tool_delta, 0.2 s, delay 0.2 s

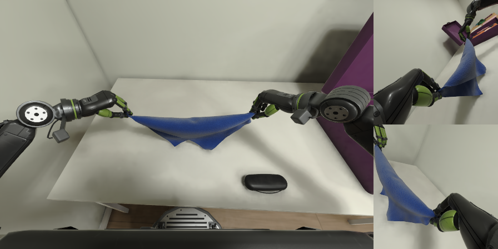R 241 376 340, -22 96 16, -45 -25 86, 0, tips 15 41 125, 21 52 126, 2 47 125, -13 47 122, -27 49 109. L -219 377 346, 42 85 30, -67 52 -53, 0, tips 17 -41 125, 22 -56 127, 4 -42 123, -12 -47 122, -28 -49 109. Base. Head 0 52. Camera 586, 0 79 62, 100 0 0

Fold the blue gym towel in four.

R477522542501500500500t505540477i497474487m503491495l500500500 L470499544498500500500t504460477i497527487m501507496r500499500l500500500 E499500
